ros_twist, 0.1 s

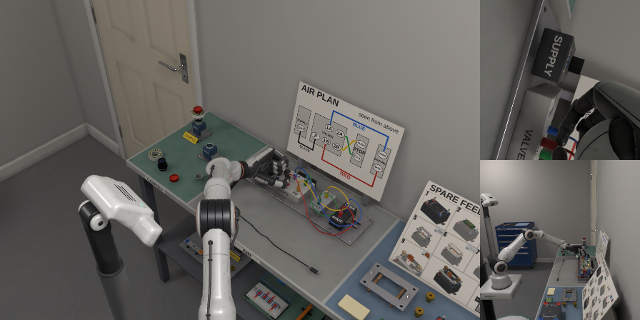R 767 316 71, 45 -81 -37, 88 48 1, 0, tips 25 55 154, 28 79 156, 9 62 92, -14 59 82, -31 58 74. Base. Camera -298 -419 1307, 55 51 -66, 67 -74 -1

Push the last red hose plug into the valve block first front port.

twist: {linear: {x: 0.002, y: 0.006, z: 0.017}, angular: {x: 0.00, y: 0.00, z: 0.00}}
gripper: {position: 0.000}
thumb: {thumb_x: 0.000, thumb_y: 0.000, thumb_z: 0.000}
index: {index_x: 0.000, index_y: 0.000, index_z: 0.000}
middle: {middle_x: 0.000, middle_y: 0.012, middle_z: -0.010}
ring: {ring_x: 0.000, ring_y: 0.000, ring_z: 0.000}
little: {little_x: -0.003, little_y: 0.006, little_z: -0.010}
cmd_vel: {linear: {x: 0.000, y: 0.000}, angular: {z: 0.00}}
